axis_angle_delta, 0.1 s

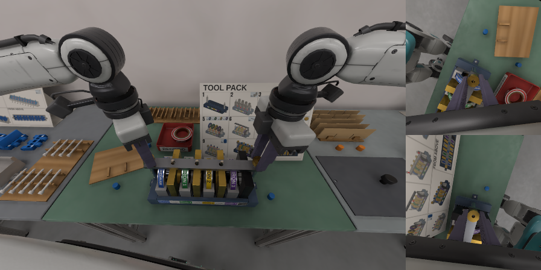R 381 -104 160, 0 0 -100, -97 -24 0, 29. L 338 201 159, 0 0 -100, 75 67 0, 29. Base. Head 10 46. Camera 149 13 478, 69 12 -72, 17 -99 0

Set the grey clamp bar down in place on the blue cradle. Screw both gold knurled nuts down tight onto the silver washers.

right position: 0.1 0.1 -0.3; rotation: -0.25 0.10 -0.96 0.1; gripper: 4.0
left position: 0.0 0.2 -0.2; rotation: 0.00 1.00 -0.04 0.4; gripper: 4.0
base: 0.0 0.0 0.0
head: -0.1 0.0
